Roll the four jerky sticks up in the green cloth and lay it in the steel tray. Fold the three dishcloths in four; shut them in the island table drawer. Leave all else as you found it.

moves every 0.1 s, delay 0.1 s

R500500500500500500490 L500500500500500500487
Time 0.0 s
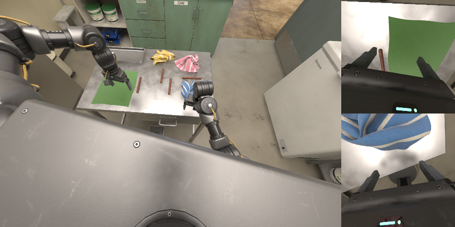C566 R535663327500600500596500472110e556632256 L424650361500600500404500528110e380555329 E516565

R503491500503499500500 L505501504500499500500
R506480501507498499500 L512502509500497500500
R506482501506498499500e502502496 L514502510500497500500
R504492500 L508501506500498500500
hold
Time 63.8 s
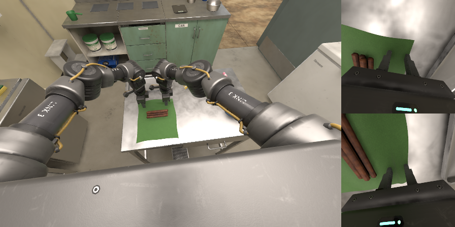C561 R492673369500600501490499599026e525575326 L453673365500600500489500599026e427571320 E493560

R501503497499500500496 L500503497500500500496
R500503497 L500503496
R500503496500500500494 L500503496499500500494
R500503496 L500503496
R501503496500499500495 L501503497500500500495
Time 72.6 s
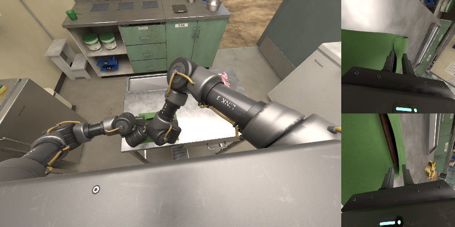C561 R496663333492572569493430571025e514566322 L459662329493571570492430571028e395615281 E493560

R519491503486499501500 L506491501492501499500
R527490505484499502500e574477534 L503490502491500499505
R532489506484499502500e587484529 L502490503491500499500
R535490507484499502504e597492521 L499492501491499500506
R534492508485499502500e590494511 L501492502492499500500
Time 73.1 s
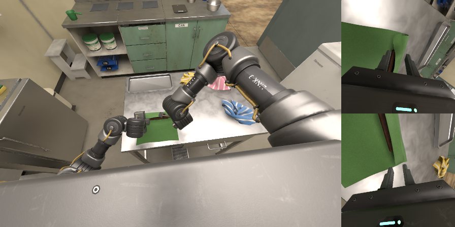C561 R509658335490587549493451587030e551558336 L459659330495582557492443582045e417638251 E493560

R533495508485499502503e579492503 L501494501491499500506
R529498508485499503500e570491498 L502496503491500499500
R524500507486498504500e560493494 L504497502492500499500
R515500505491498504500e537496494 L504497502495500499500e516499503
Re515498497 L502498501498500500500e491500502
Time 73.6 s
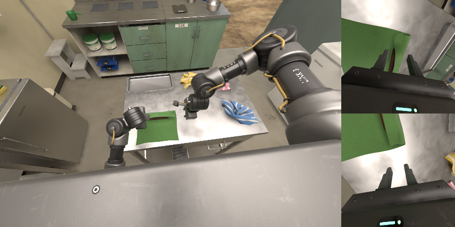C561 R522657339485595527493471596033e582555335 L460658330496590544490455589051e441640245 E493560

Le477501502
Le475500502
R499500499 Le476500502
R505501501498500500503 L502498502499500500507e487499504
R514501504493499502500 L504498503495500500500e508499506
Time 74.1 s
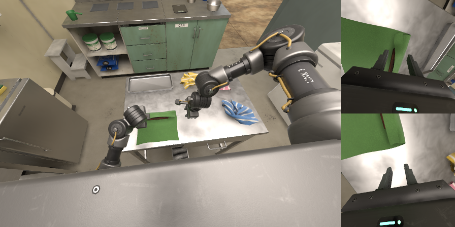C561 R524657339484595526493473596033e584555335 L460657331495590544491456589051e431640246 E493560

R521501508488498504505 L506498504492500499513
R525501510486498505500 L507498505491500499500
R525501510486497505500 L507498506491500499506
R523502510486497505500 L506499507491500499500
R518501508488498504500 L505500506492500499500
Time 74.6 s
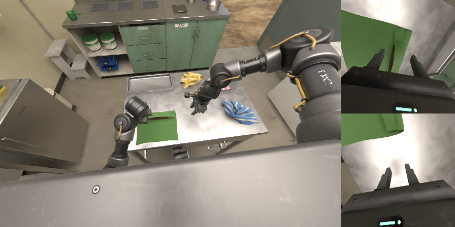C561 R534658343476597503490494599038e599553330 L463657334497595530490470595070e443638252 E493560

hold
R502500501498500501503
R500500500500500500500
hold
hold
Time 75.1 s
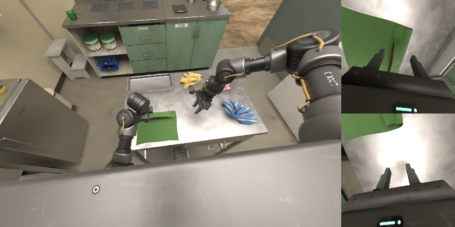C561 R537658345474597497489500599041e602554329 L464657334498597526490474596070e446637255 E493560

R500500500
hold
hold
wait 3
R499500499
L499500499
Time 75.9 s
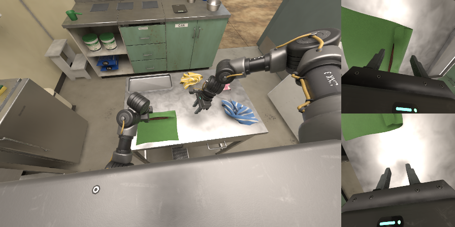C561 R537658344474597497489500599041e602554329 L464657334498597526490474596070e446637254 E493560

hold
R500500500
hold
hold
Le490501502
Le479501503
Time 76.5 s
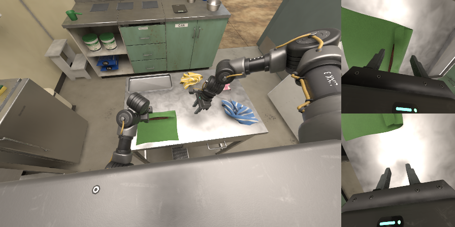C561 R537658344474597497489500599041e601554329 L464657334498597526490474596070e444638254 E493560

L500500500e473501505
Le473499507
Le474498509
Le475496511
Le476495513
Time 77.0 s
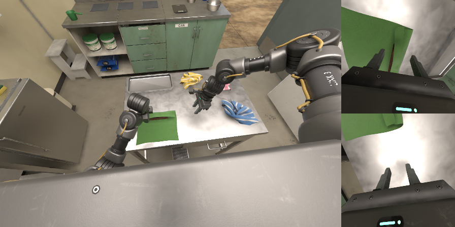C561 R537658344474597497489500599041e602554329 L464657334497597526490474596070e431637258 E493560

Le477493514
Le479492516
Le480491518
Le482490519
Le483488521
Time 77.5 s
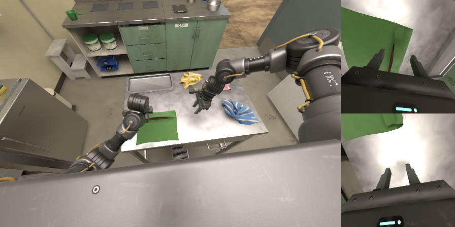C561 R537658344474597497489500599041e602554329 L464657334497597526490474596070e421633267 E493560

Le485486522
Le486484523
Le488483524
Le489482525
Le492484521
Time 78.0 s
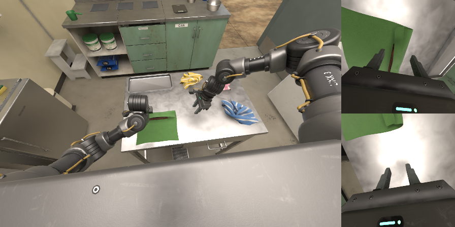C561 R537658344474597497489500599041e602554329 L464657334497596526490474596070e414625278 E493560

hold
hold
hold
hold
hold
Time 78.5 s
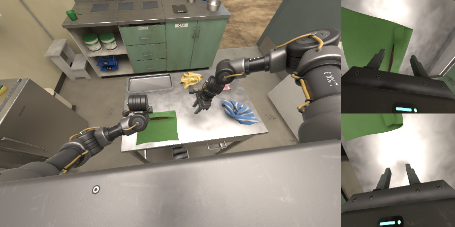C561 R537658344474597497489500599041e602554329 L464657334498597526490474596070e413623281 E493560

hold
L499499503501500501500
L498497509504499503500
L498494517508499505500
L498491526512499506500e500494508
L500487534515499508500e501494509
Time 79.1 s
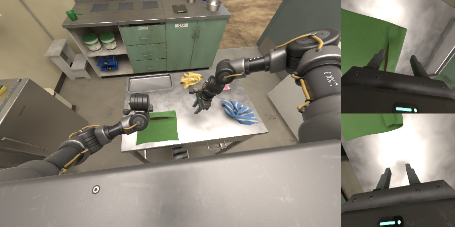C561 R537658344474597497489500599041e602554329 L463655340491593535491464593070e413621284 E493560

L503483541519500508500e501491512
L509478546523502507500e500487515
L517474550526505506500e500485517
L527472550527508503500e500483518
L537473547526513500500e500482519
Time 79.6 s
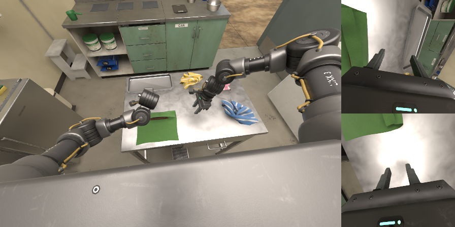C561 R537658344474597497489500599041e602554329 L470644364484571569501430572070e413614292 E493560

L547477540524518497500e499480520
L555484532520522494500e499478520
L560494521513526492500e499476520
L562504509505528489500e500473520
L561512497497529487500e502471521
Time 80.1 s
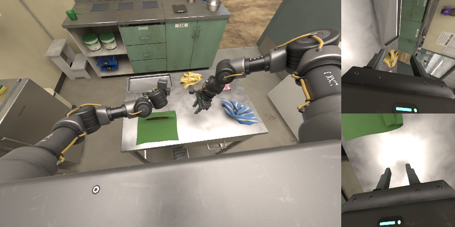C561 R537658344474597497489500599041e602554329 L497638378520547586513412545070e414602303 E493560

L553520486487528487500e504469522
L539529477478525490500e505467521
L520536470470519494500e506466520
L501538465465513499500e506465518
L484536462461507503500e507466517
